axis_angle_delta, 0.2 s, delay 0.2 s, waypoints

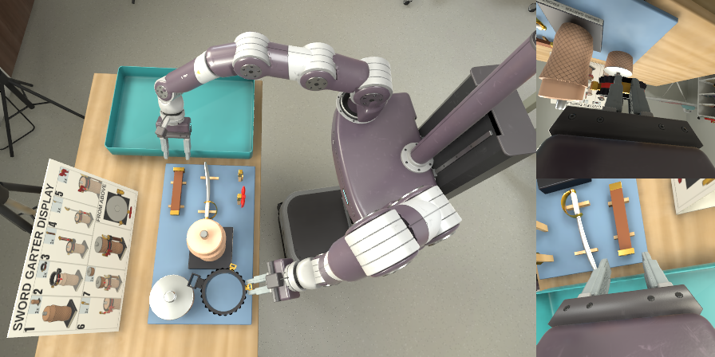R 611 -176 889, 10 52 -85, 98 -18 0, 56. L 434 263 975, 75 1 -67, -2 100 0, 16. Base. Camera 464 315 1942, -11 -33 -94, -99 16 6

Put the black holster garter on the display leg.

right position: 0.0 -0.1 0.0; rotation: -0.18 -0.13 -0.98 1.0
left position: 1.8 0.4 2.9; rotation: 0.04 -0.03 -1.00 9.0; gripper: 0.0
base: 0.0 0.0 0.0
